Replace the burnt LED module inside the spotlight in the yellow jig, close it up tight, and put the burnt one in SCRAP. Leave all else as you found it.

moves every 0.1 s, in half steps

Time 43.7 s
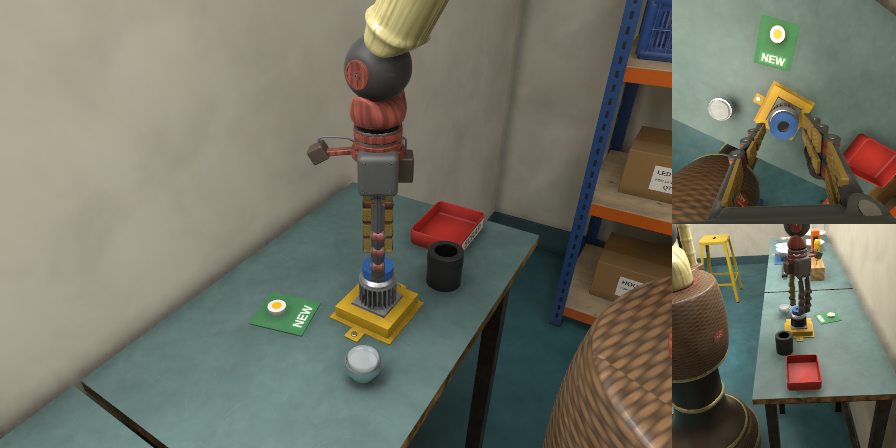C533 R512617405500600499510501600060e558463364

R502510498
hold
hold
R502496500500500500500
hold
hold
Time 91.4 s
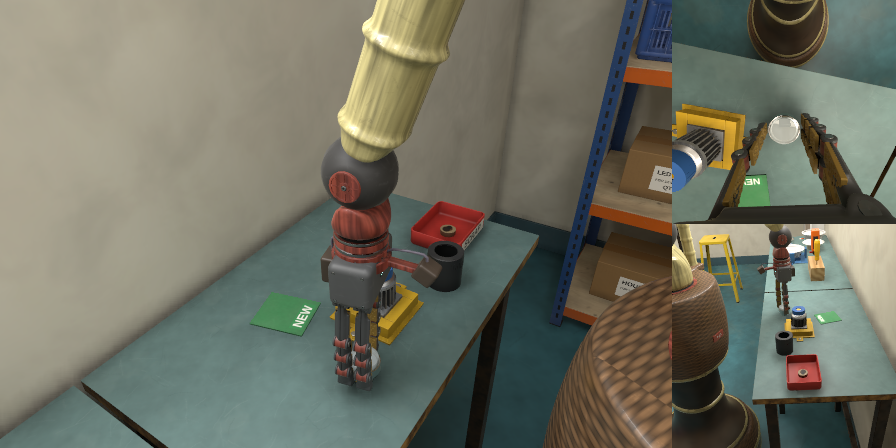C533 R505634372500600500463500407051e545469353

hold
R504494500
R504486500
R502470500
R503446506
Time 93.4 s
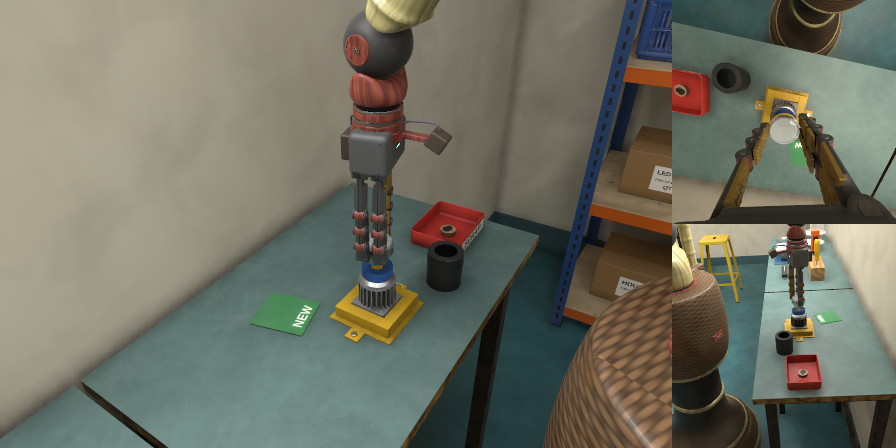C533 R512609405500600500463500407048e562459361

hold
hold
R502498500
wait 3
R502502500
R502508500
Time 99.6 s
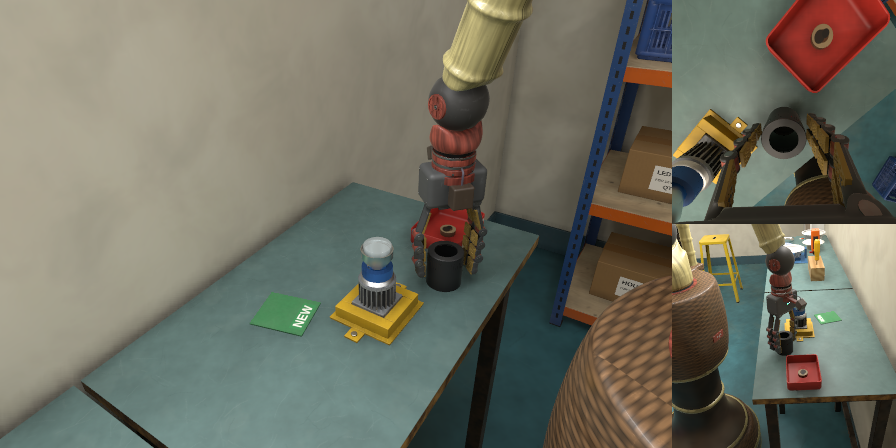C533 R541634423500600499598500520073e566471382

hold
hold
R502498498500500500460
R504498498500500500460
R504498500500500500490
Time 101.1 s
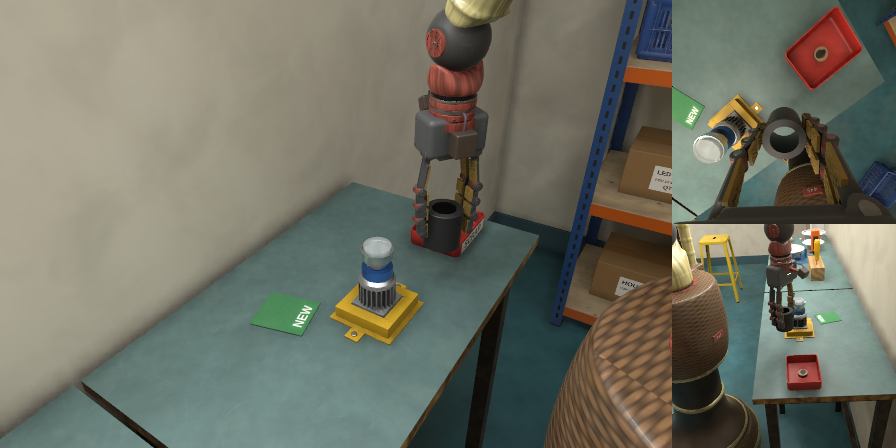C533 R538610421500600500595500531058e573459368

R455412473498488498500
R442424464498488500500
R431444457498488500500
R423464452498488500500
R425486454498488502500
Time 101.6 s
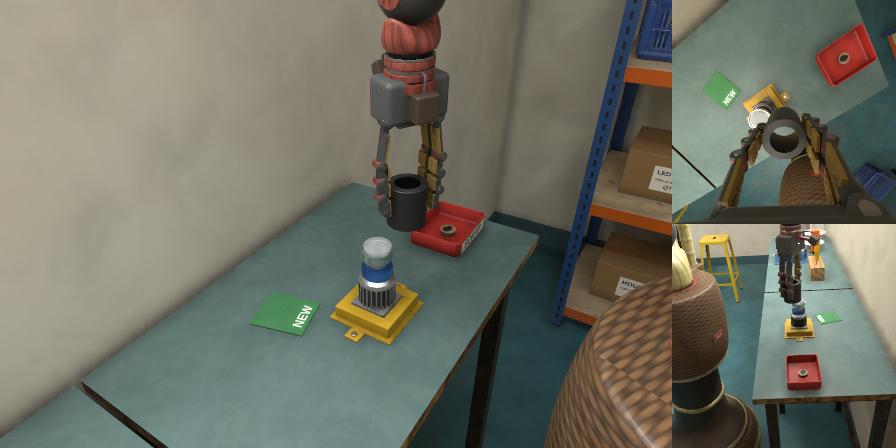C533 R521595411501600500591499541058e573452356

R436508461498490502500
R457520470
R476522482
R491514493
R500506496
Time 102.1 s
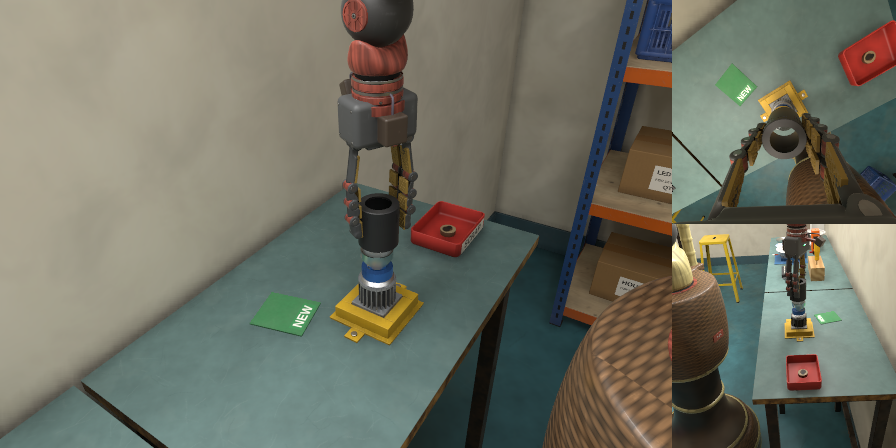C533 R512600405500600499590500544058e566455357

hold
hold
hold
R502498500
R502502502
R502506502
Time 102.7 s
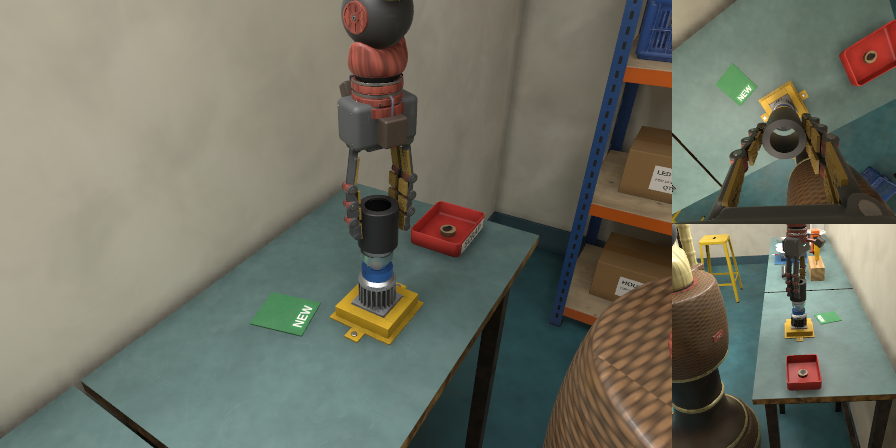C533 R512600405500600500590500544058e566455357

R502508500
R502508498
R502506498
R504506500
R504508500
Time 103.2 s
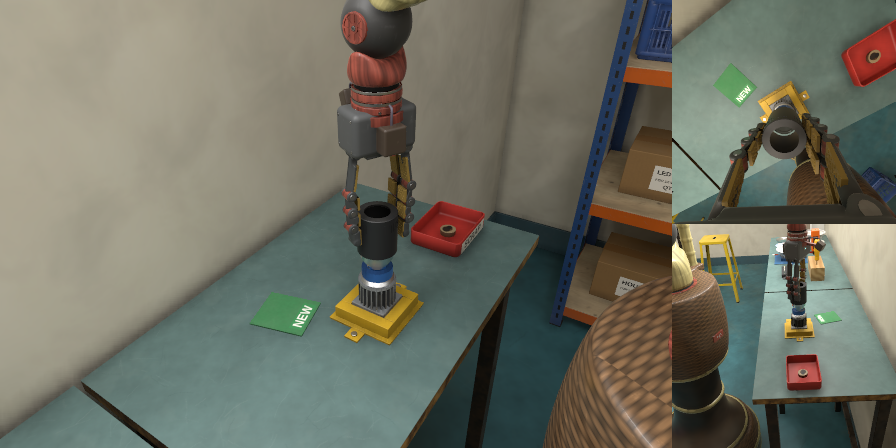C533 R512603405500600500590500544058e565456358

R504508500
R502508500
R502506498
R502508498
R504506500
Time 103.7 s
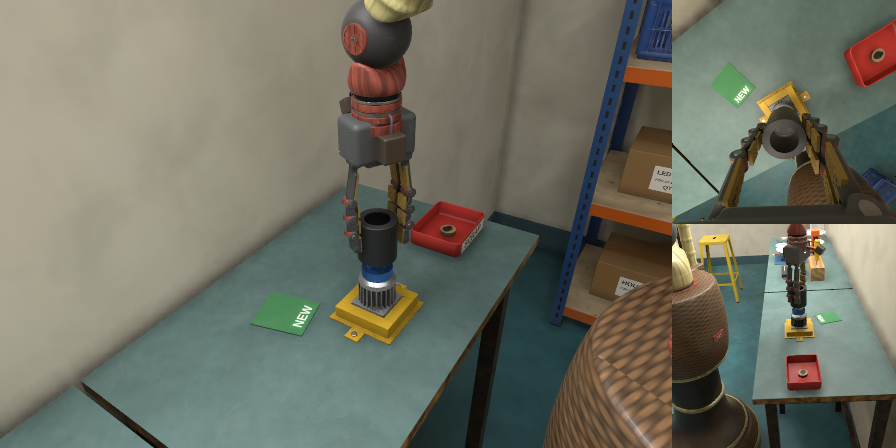C533 R512606405500600500590500544058e563458360

R504506500
R502506500
R502508500
R502508500
R502506500
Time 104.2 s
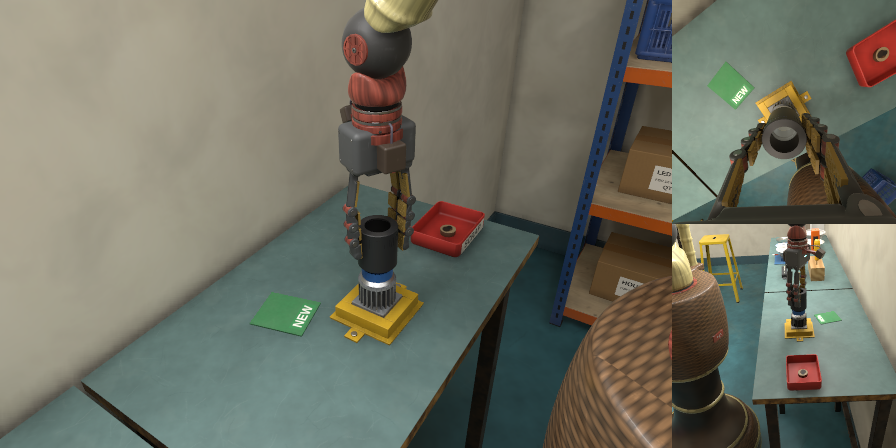C533 R512609406500600499590500544058e562459361

R502506498
R504506498
R504508500
R502508500
R502508500
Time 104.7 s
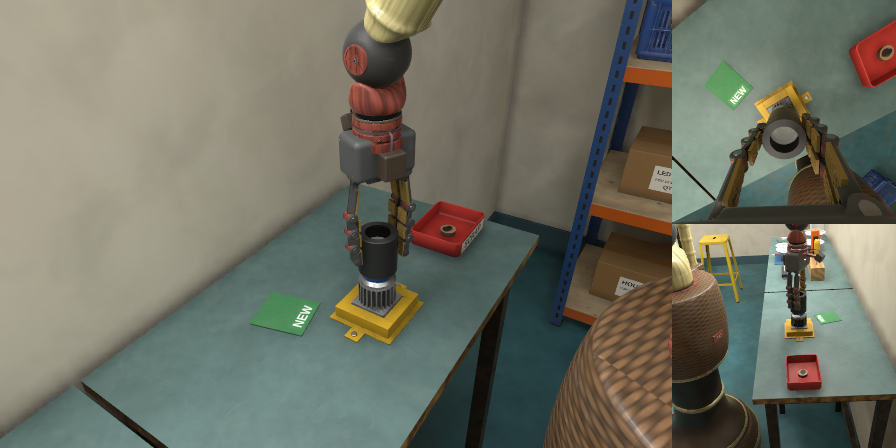C533 R512612405500600499590500544058e560460362

R502506500
R504506500
R504506498
R504506498
R502504500
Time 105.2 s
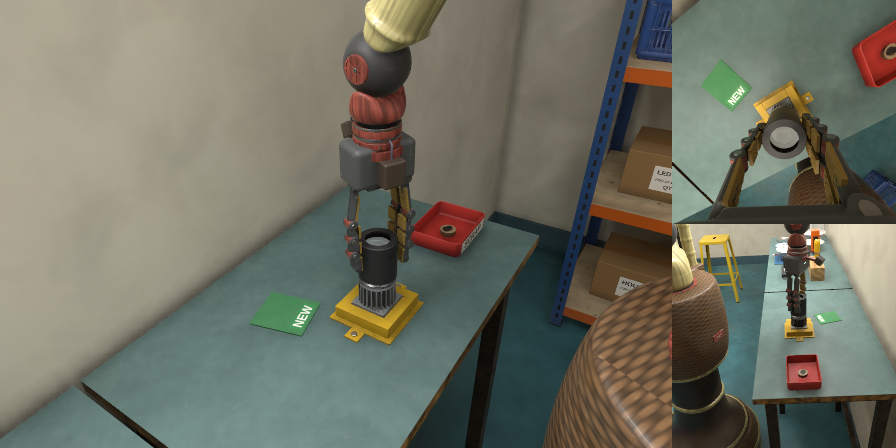C533 R512615405500600499590500544058e559462363

R502502500
R502502500
hold
R504496500
hold
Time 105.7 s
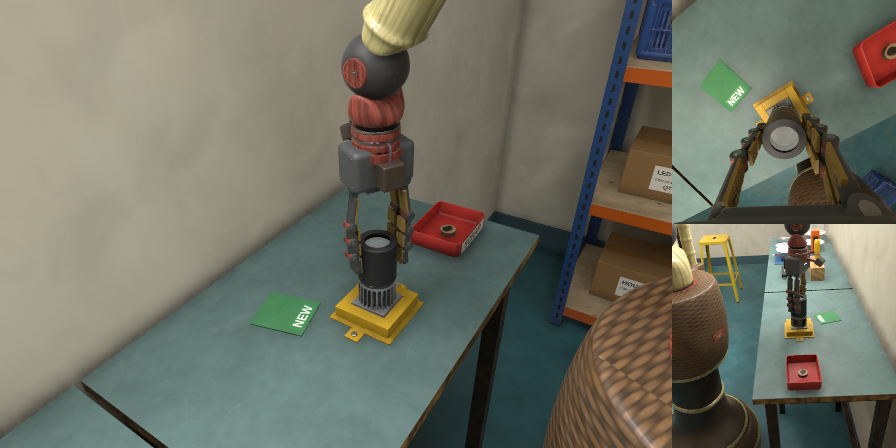C533 R512615405501600500590499544058e559462364

hold
hold
hold
hold
R502498498500520500500
R502500500500546500500
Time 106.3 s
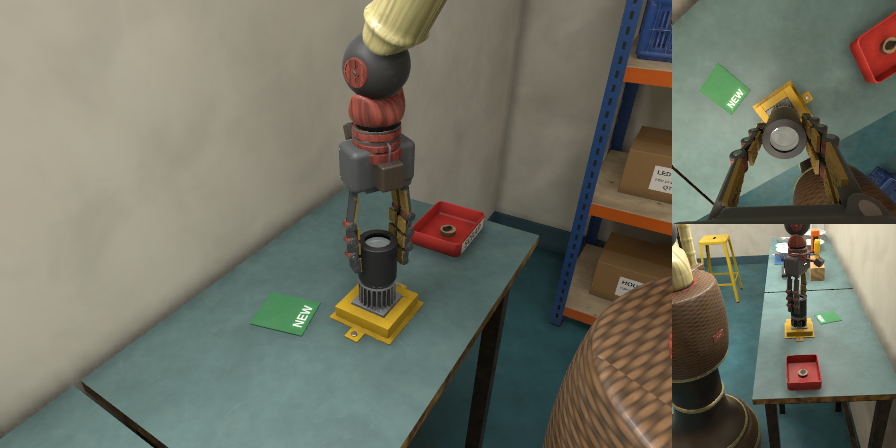C533 R512615405501600500594499535058e559462364

R504500500500576502500
R504500500500596502500
R504500498500606502500
R504500498500610500500
R504500500500610502500
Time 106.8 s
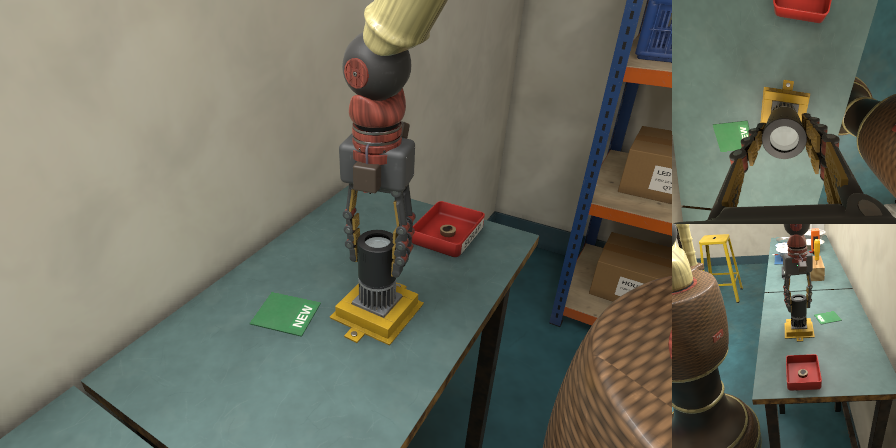C533 R512615405501600500586499450058e559462364

R504500500500610502500
R504498498500610502500
R504498498500610500500
R502498500500608500500
R502498500500608500500
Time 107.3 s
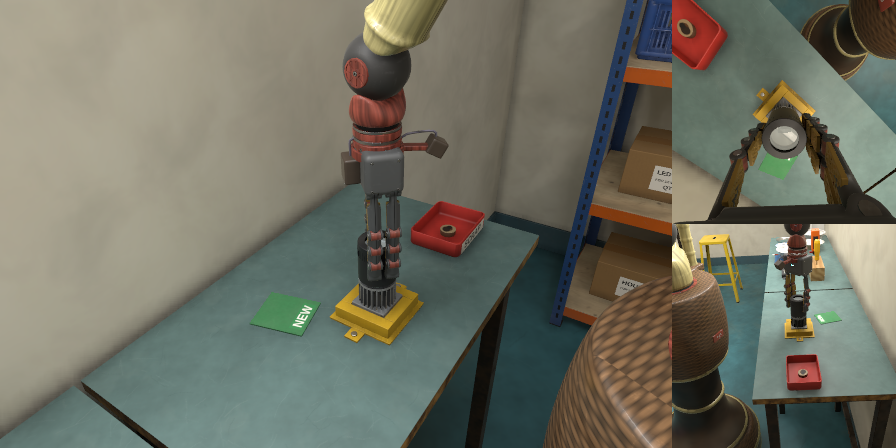C533 R512615405501600499506499400058e559462364

R502498500500608502500
R502498498502610502500
R502498498502610500500
R502498500500608500500
R502498500500608500500
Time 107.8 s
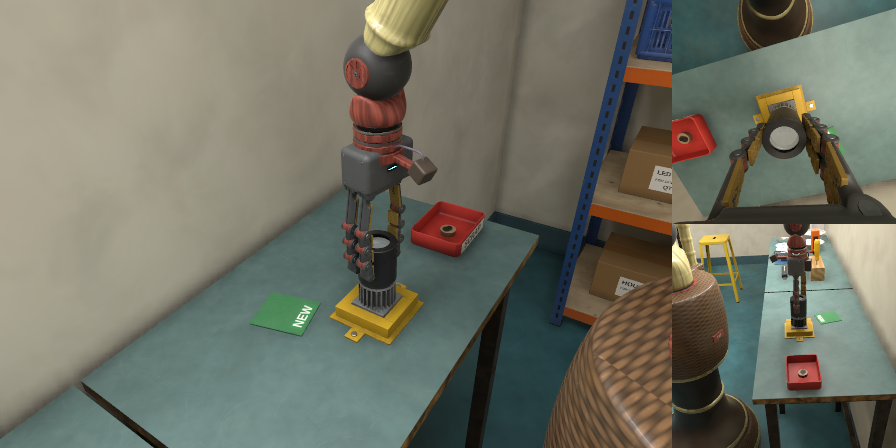C533 R512615405500600499420500440058e559462364

R502498500500608500500
R502498500500608500500
R502498500502608500500
R502498500502608500500
R504498500500610500500
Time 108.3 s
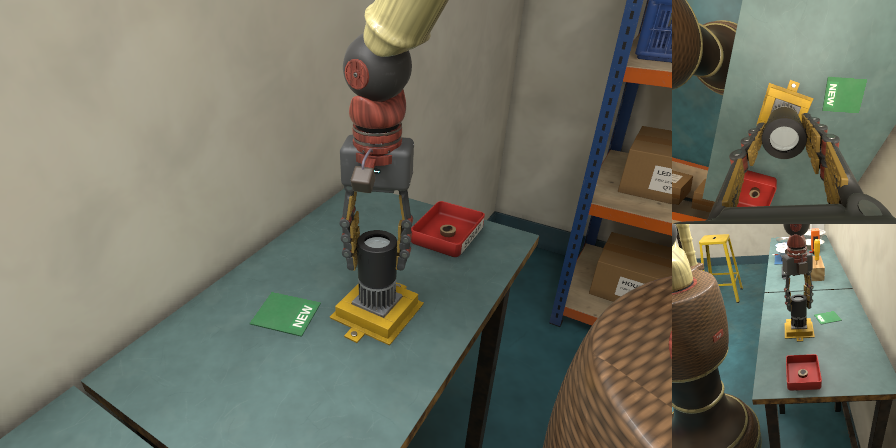C533 R512615405500600500406500533058e559462363

R504498500500610500500
R502498500500608500500
R502498500500608500500
R502498500500608500500
R504496500500610500500
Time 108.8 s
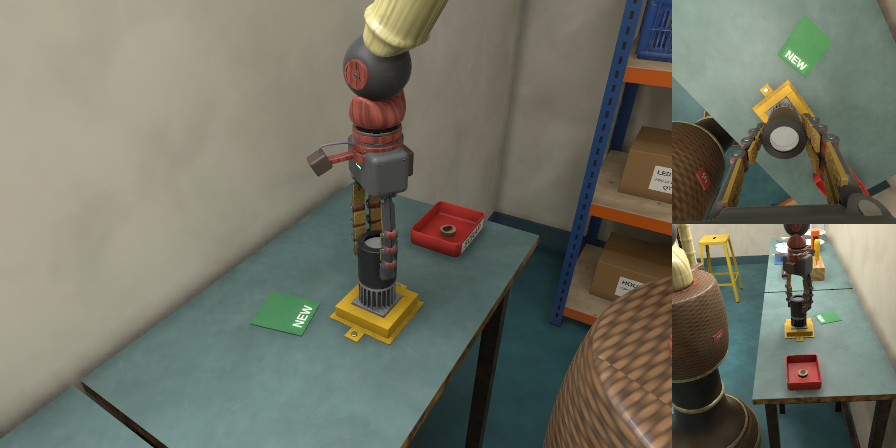C533 R512616405500600500476500597058e559462364

R504496500500606500500
R504496500500586500500
R504496500500562500500
R504496500500534500500
hold
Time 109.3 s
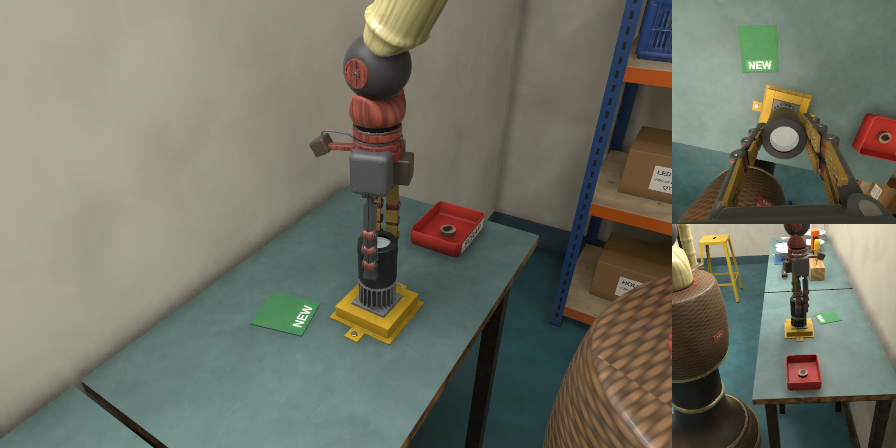C533 R512616405500600500533500594058e559462364

R502496500500502500500
hold
R504498500500500500510
hold
hold
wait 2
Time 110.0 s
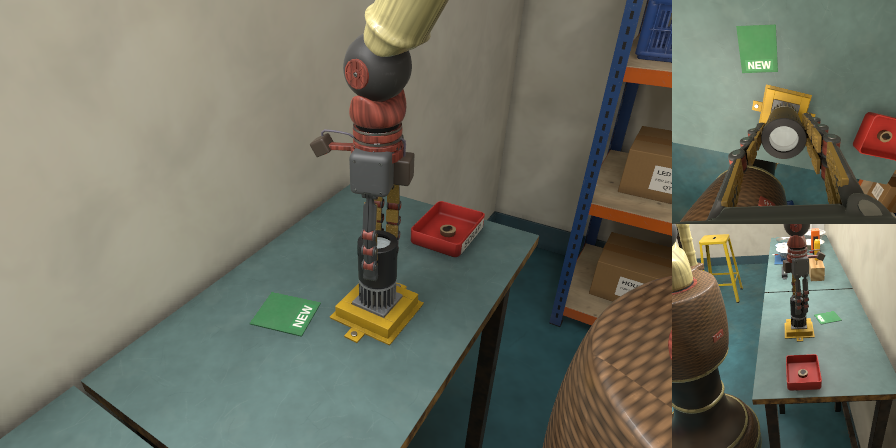C533 R512616405500600499534500594063e559462364

hold
R500496498500496500500
R502496498500478500500
R502496500500454500500
R504496500500426500500
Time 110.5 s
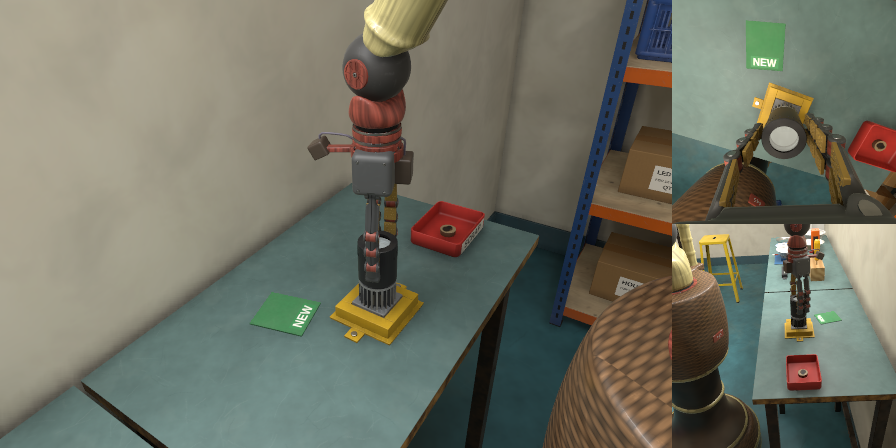C533 R512616405501600499518500598068e559462364

R502496500500404502500
R502496500500394502500
R504498500500392500500
R504498498500392500500
R502498498500392500500
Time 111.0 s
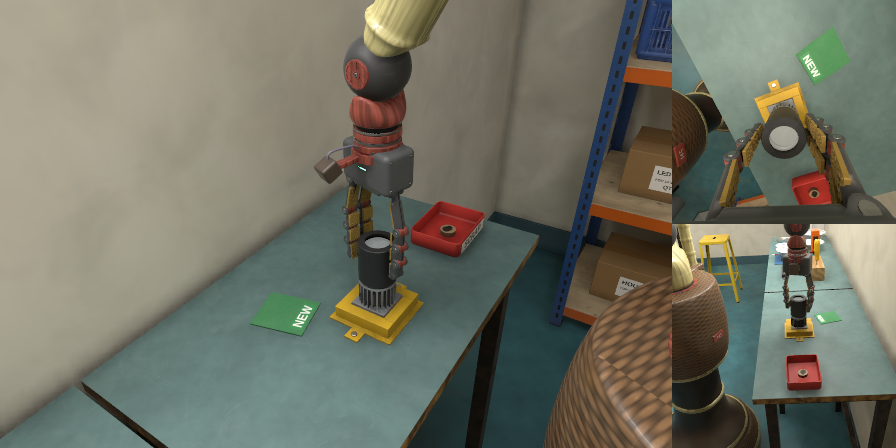C533 R512616405500600500432500573068e559462364

R502496500500392500500
R504496500500392500500
R504496500500392500500
R502496500500392500500
R502496500500390500500
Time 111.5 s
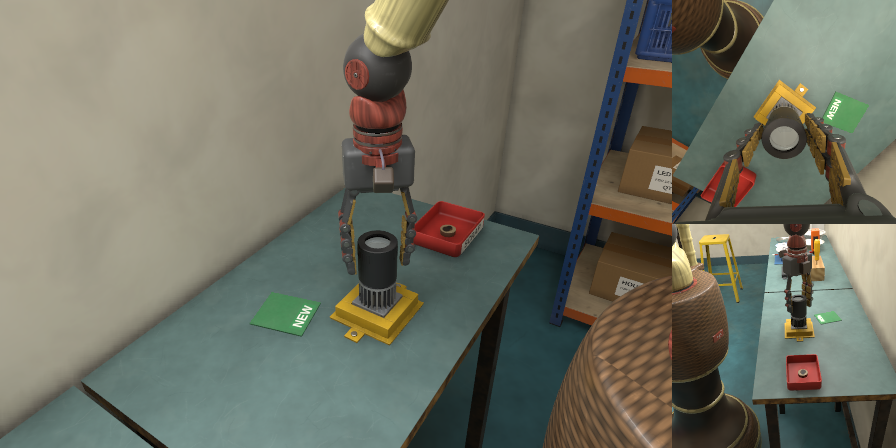C533 R512616405500600500401500484068e559462364

R502498500500390500500
R504498500500392500500
R502496500500392500500
R502496500500392500500
R502496500500392500500
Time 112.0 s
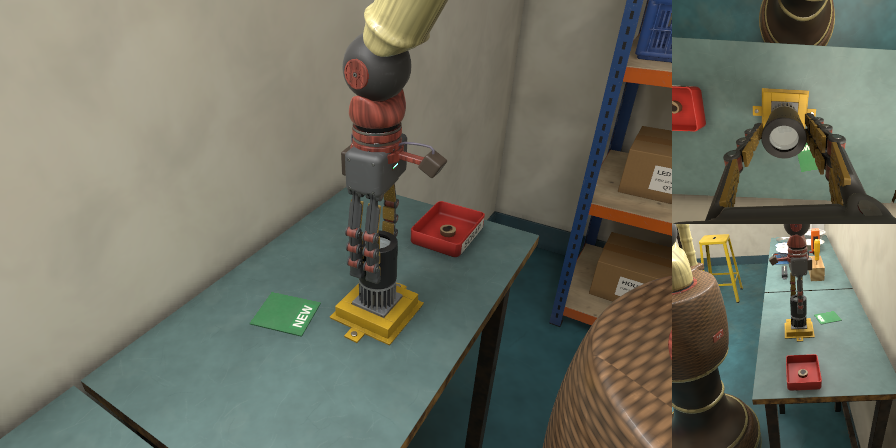C533 R512616405500600500459500409068e559462364

R504498498500392500500
R504498500500392500500
R502496500500392500500
R502496500500392500500
R502496498500392500500
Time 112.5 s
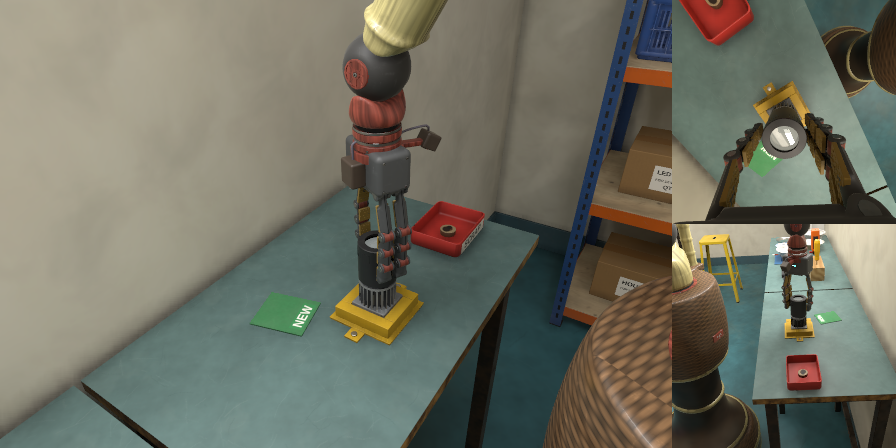C533 R512616405501600500553500415068e559462364

R502498498500392500500
R502496500500392500500
R504496500500390500500
R504496500500390500500
R502498500500396500500
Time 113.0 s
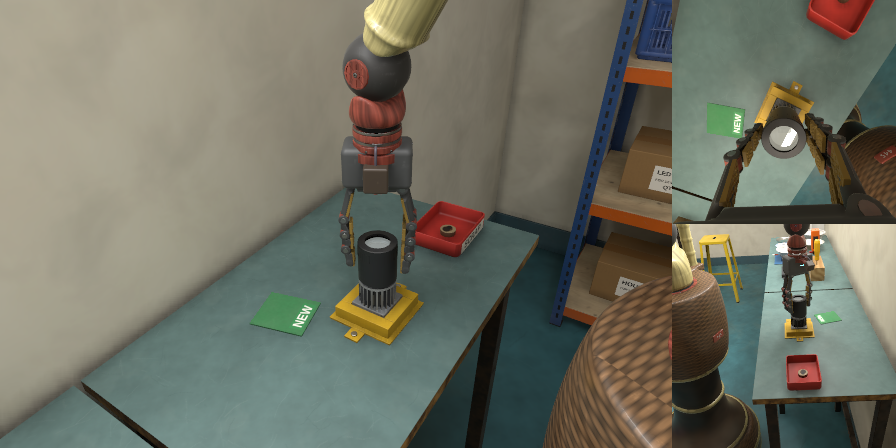C533 R512616405501600500600499498068e559462364

R502498500498414500500
R502496500498438500500
R502496500500466502500
hold
hold
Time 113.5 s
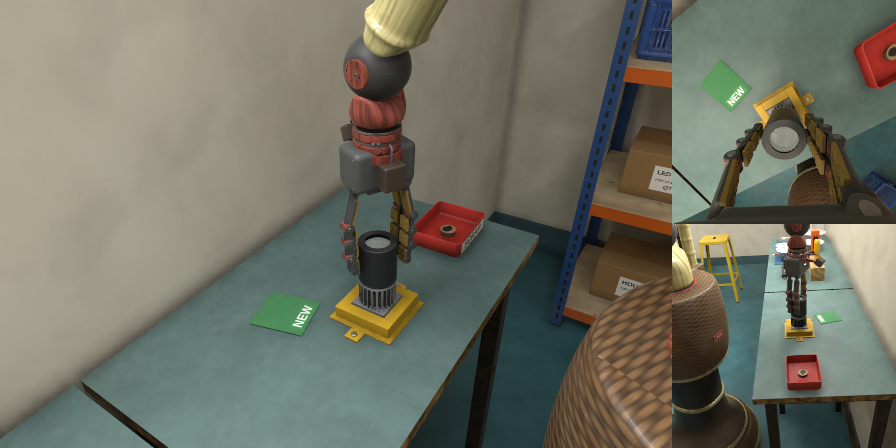C533 R512616405500600500589500545068e559462364

hold
R504498500500500500460
R504498500500500500460
R504496498500500500460
R502496498
hold
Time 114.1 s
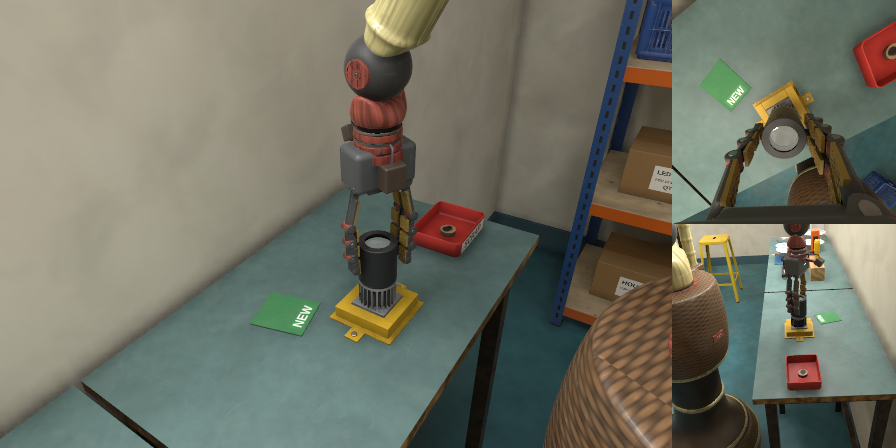C533 R512616405500600500590500544064e559462364

R502496500500500500460
R502496500500500500460
R502496500500500500490
R502496500500504500490
R502496500500522500490
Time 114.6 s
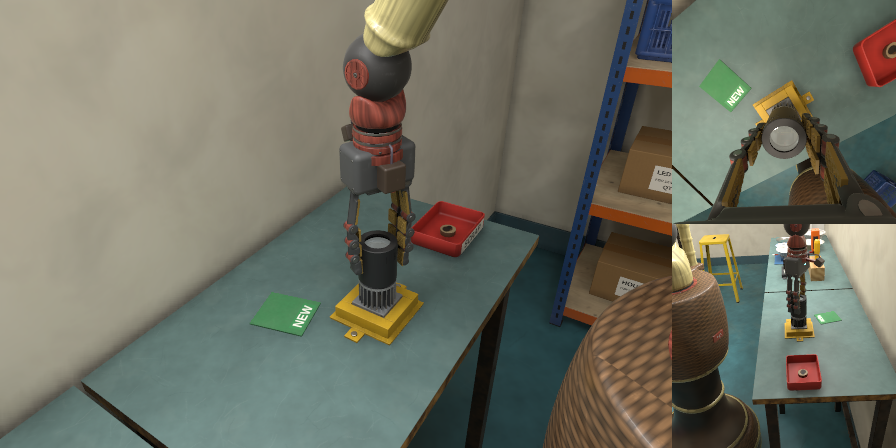C533 R512616405500600500591500542058e559462364

R504496500500546500500
R504496500500574500500
R504496500500596500500
R504496500500606500500
R504496500500608500500
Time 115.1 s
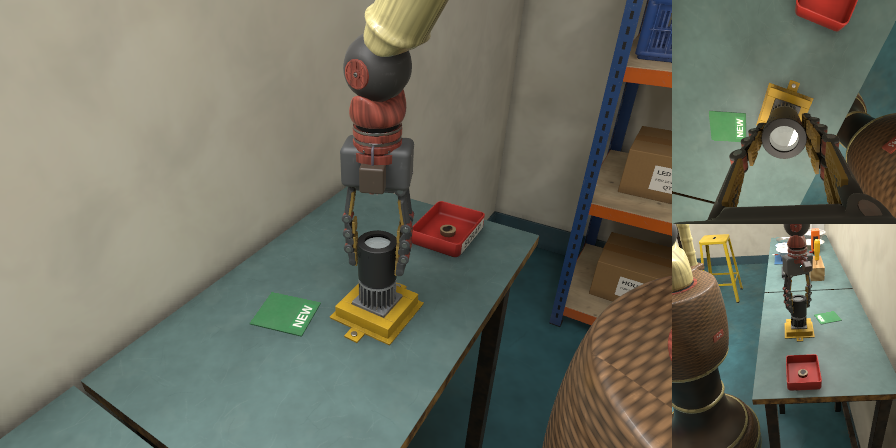C533 R512616405500600500594500467058e559462364

R504496500500608500500
R504496500500608500500
R504496500500608500500
R504496500500608500500
R504496500500610500500
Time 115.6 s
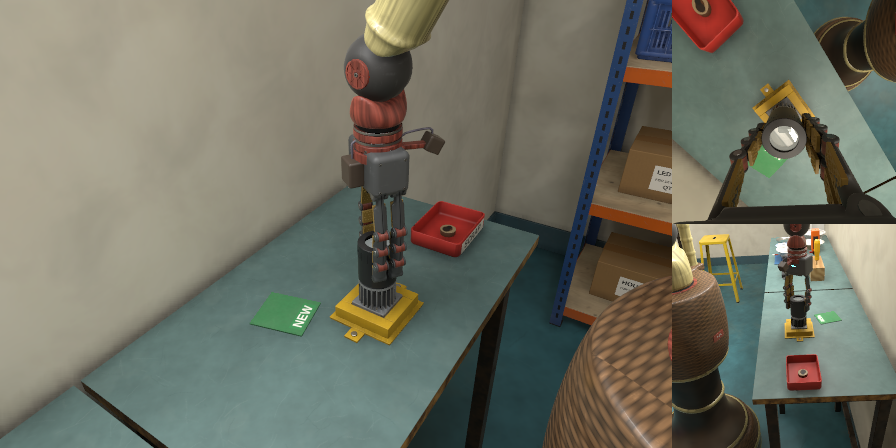C533 R512616405500600500525500403058e559462364

R504496500500610500500
R504496500500608500500
R504496498500608500500
R504498498500608500500
R504496498500608500500
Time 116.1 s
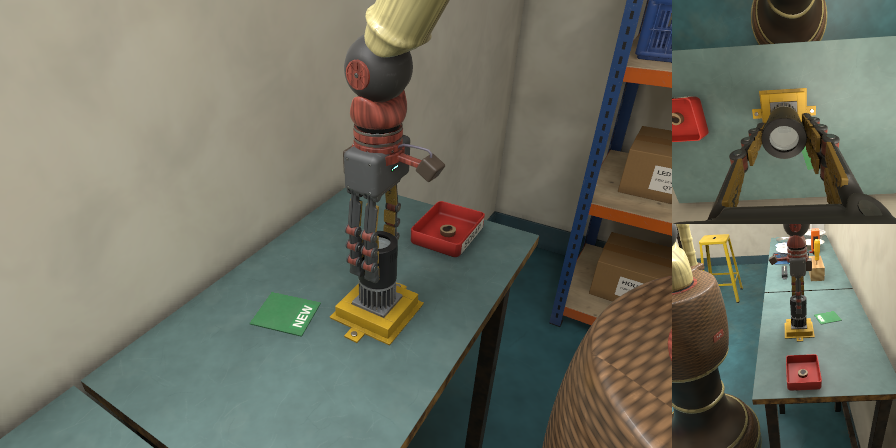C533 R512616405500600500433500426058e559462364

R504496498500608500500
R504496498500610500500
R504498498500610500500
R504498498500608500500
R504498498500608500500
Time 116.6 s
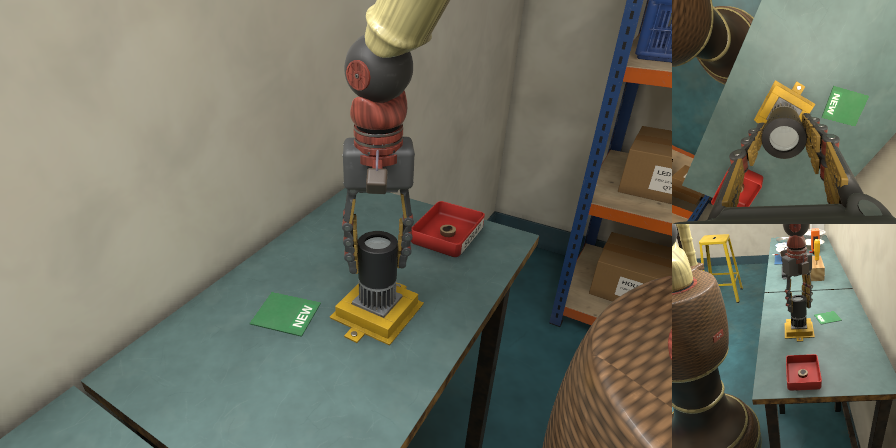C533 R512616405500600500401500514058e559462364

R502498498500608500500
R502498498500608500500
R502498500500608500500
R502496500500610500500
R502496500500610500500
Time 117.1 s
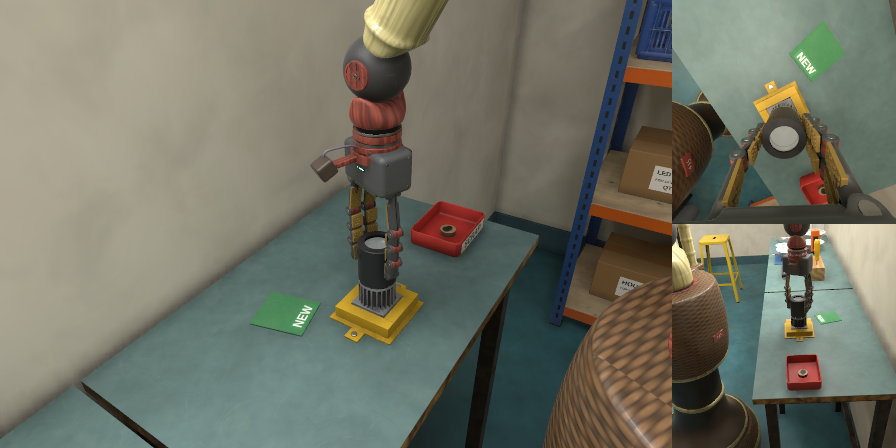C533 R512616405501600500458500591058e558462364

R502496500500608500500
R502496500500604500500
R502496500500586500500
R502496500500564500500
R502496500500536500500
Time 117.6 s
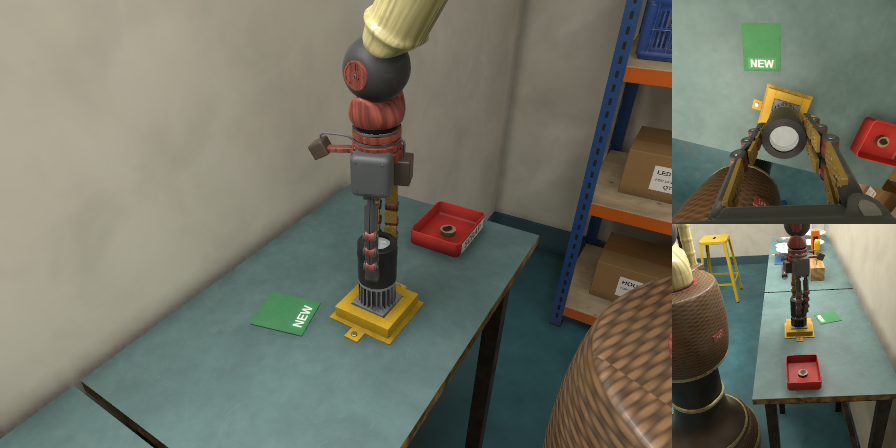C533 R512616405501600500532500595058e558462364

hold
hold
hold
R504496500500500500510
hold
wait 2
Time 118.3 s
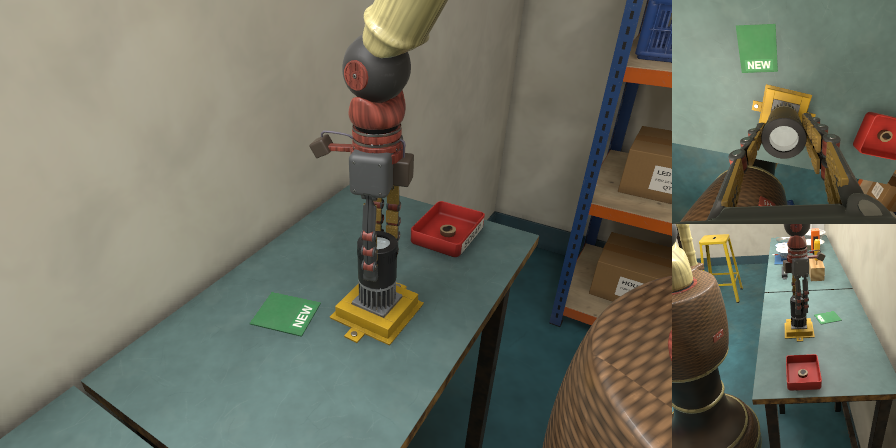C533 R512616405501600500534500594062e558462364

hold
hold
R502498498500488502500
R502498500500466502500
R504496500500440500500
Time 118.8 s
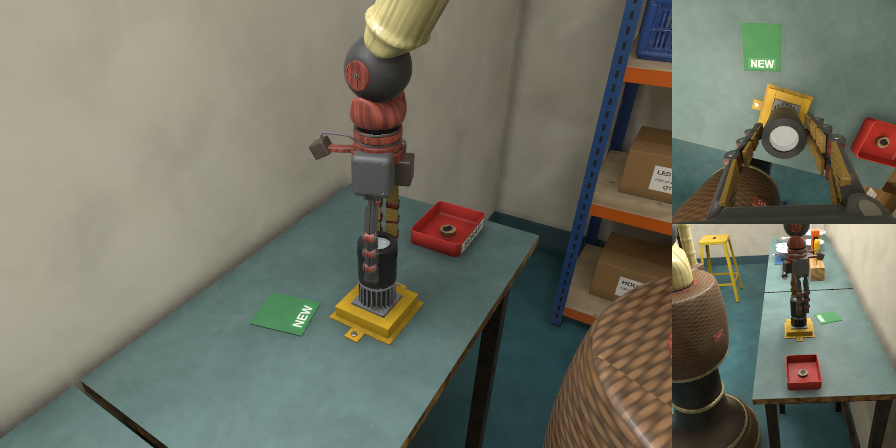C533 R512616405500600500524500597068e559462364

R502496500500414500500
R502496498500398500500
R504498500500392500500
R504498500500390500500
R504496500500392500500
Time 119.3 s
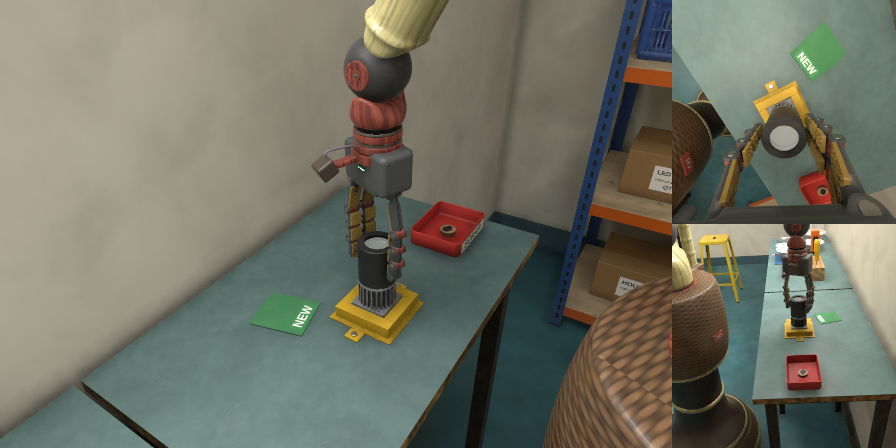C533 R512616405500600500439500580068e558462364

R502496500500392500500
R502496500500392500500
R502498498500392500500
R502496498500392500500
R504496500500392500500
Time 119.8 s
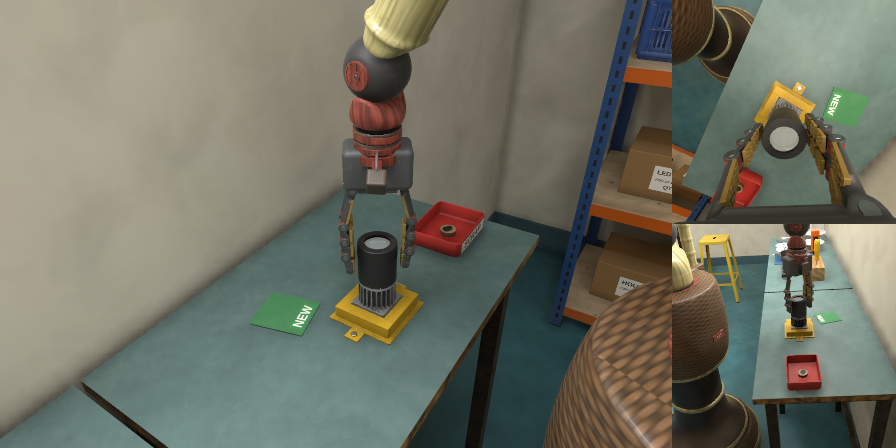C533 R512616405500600500400500494068e558462364

R504496500500392500500
R504498500500392500500
R502498500500390500500
R502498500500390500500
R502496500500392500500
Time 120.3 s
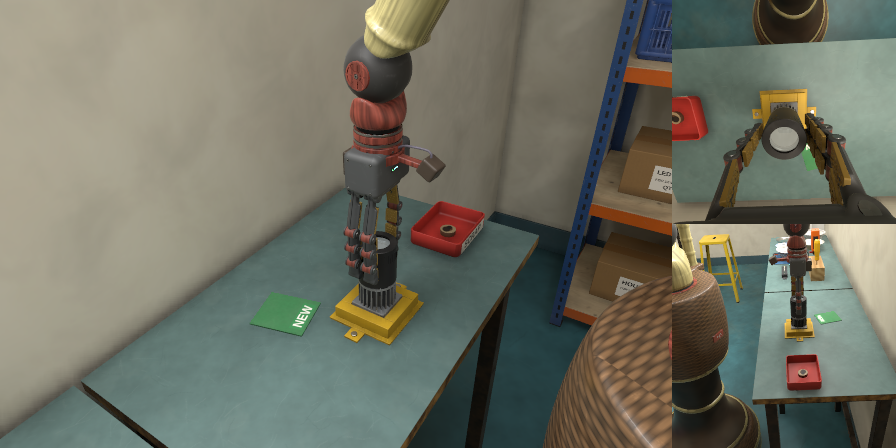C533 R512616405500600500450500413068e558462364

R502496500500392500500
R502496500500392500500
R502496500500392500500
R502496500500392500500
R504498498500392500500
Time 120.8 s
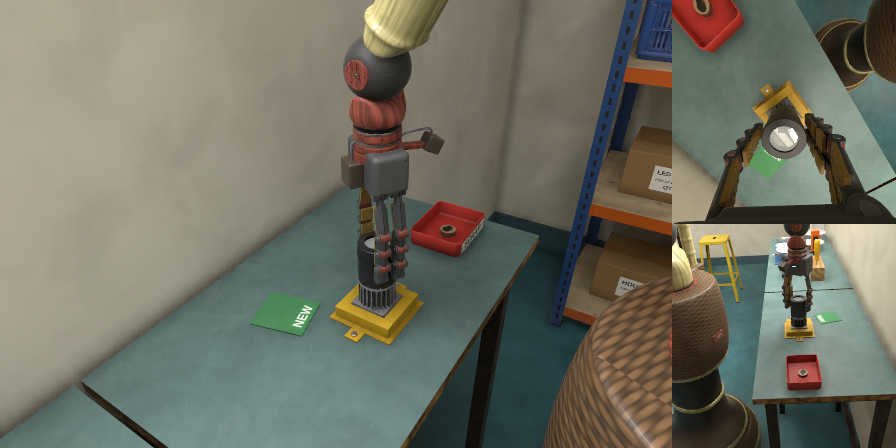C533 R512616405500600500545500410068e558462364

R504498498500392500500
R502496500500392500500
R502496500500392500500
R502498500500392500500
R504498498500392500500
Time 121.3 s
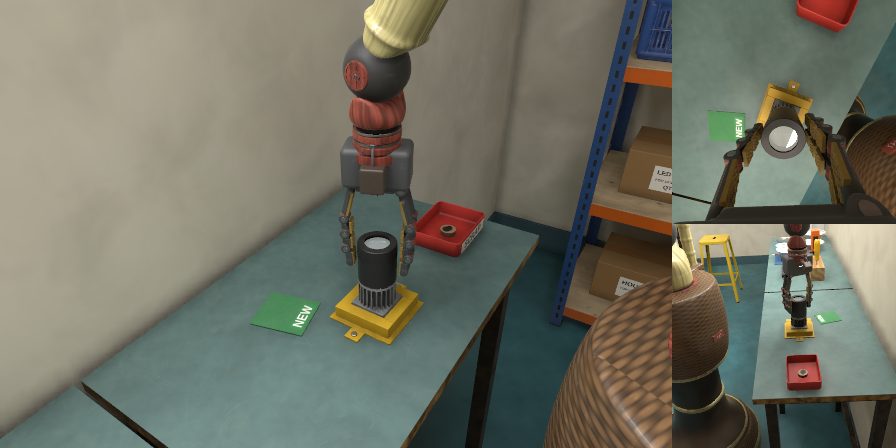C533 R512616405501600500599499487068e558462364

R502496500500402500500
R502496500500424500500
R502496500500452502500
R504496500500478502500
hold
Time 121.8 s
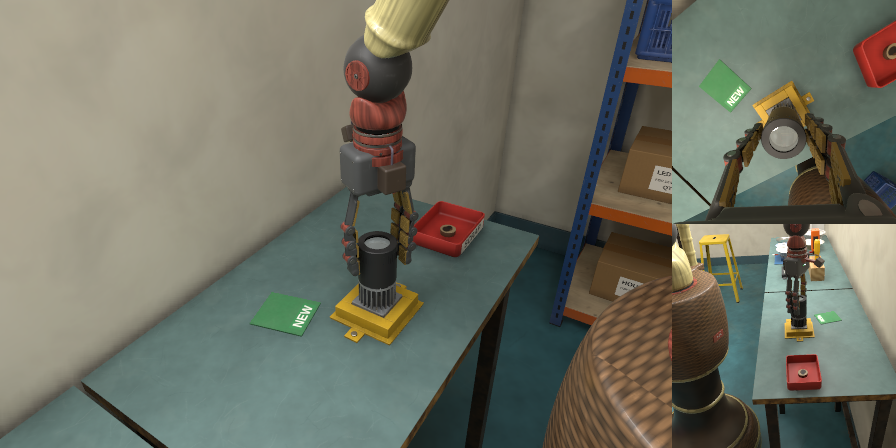C533 R512616405500600500589500545068e559462364

hold
R502498498
hold
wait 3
R502496498500500500460
R502496498500500500460
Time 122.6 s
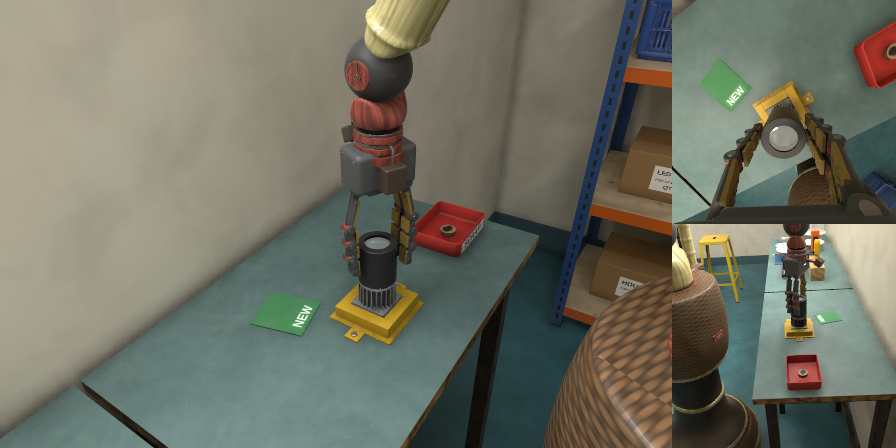C533 R512616405500600500590500544068e558462364

R502498500500500500460
R504498500
R504496500500500500460
R504496500500500500460
R504496500500500500490
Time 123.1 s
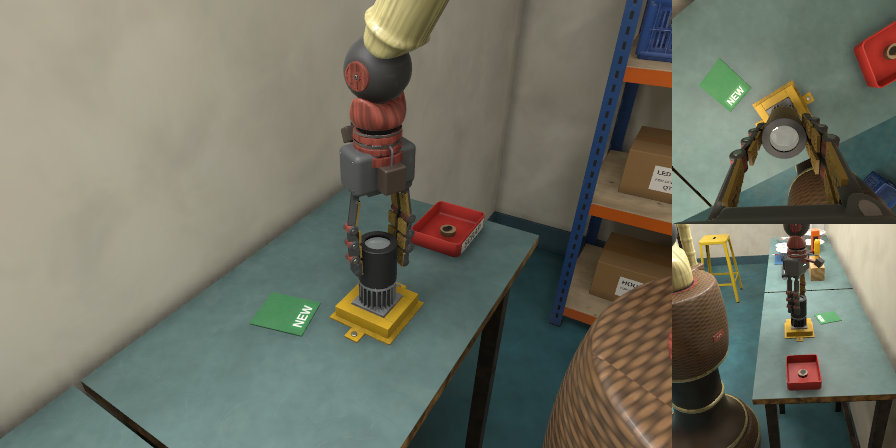C533 R512616405500600500590500544058e558462364

R504496500500500500490
R504496500500512500490
R504496498500532500500
R504496498500560500500
R504496498500588500500
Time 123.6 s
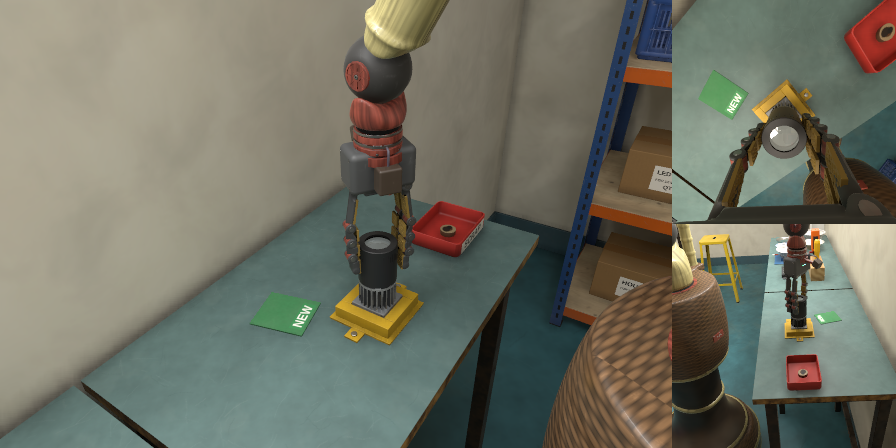C533 R512616405500600500597500523058e559462364

R502496498500604500500
R502496500500608500500
R502496500498608500500
R502496500498608500500
R502496500500608500500
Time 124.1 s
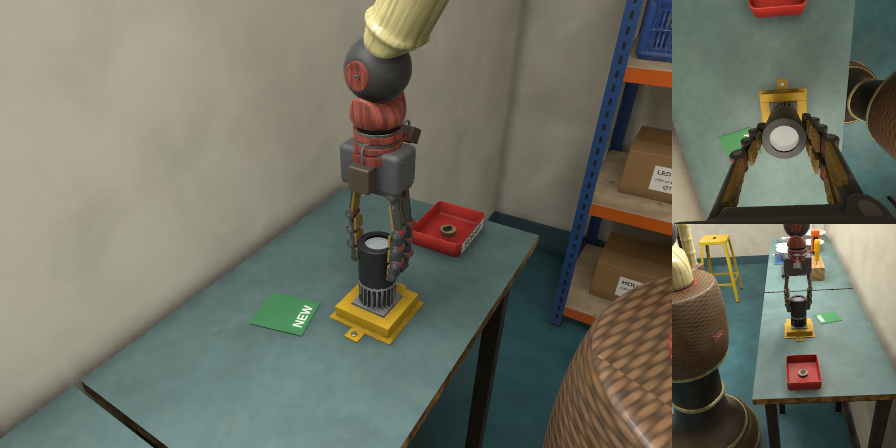C533 R512616405500600500575500433058e558462364

R504496500500608500500
R504496500500608500500
R504496500500608500500
R504496500500610500500
R504496500500610500500
